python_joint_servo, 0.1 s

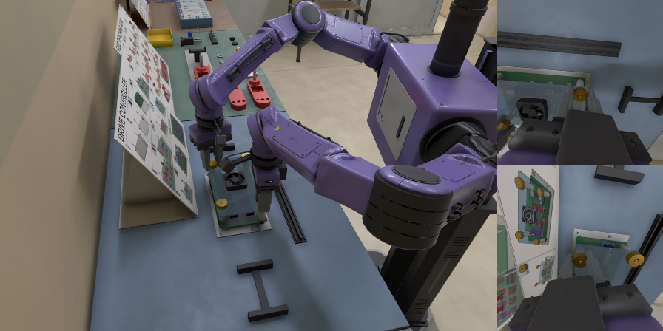R joints 113 -1 54 63 -26 -86 132, 571 12 74, 0 0 -100, -85 -53 0, 25. L joints 117 46 62 117 -50 -90 -81, 439 153 75, 0 0 -100, -14 99 0, 25. Torso joints 657. Base. Camera 478 766 696, 0 -77 -64, -100 -2 3
right.servo_j([1.972, -0.014, 0.936, 1.095, -0.455, -1.493, 2.309])
right.gripper.move(0.025)
left.servo_j([2.047, 0.795, 1.090, 2.037, -0.868, -1.570, -1.408])
left.gripper.move(0.025)
torso.move(0.657)
base.move(0.000, 0.000, 0.000)

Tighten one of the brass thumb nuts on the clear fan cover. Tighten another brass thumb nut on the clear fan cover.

right.servo_j([2.013, -0.047, 0.859, 1.094, -0.377, -1.451, 2.687])
right.gripper.move(0.000)
left.servo_j([1.975, 0.820, 1.170, 2.039, -0.882, -1.631, -1.800])
left.gripper.move(0.000)
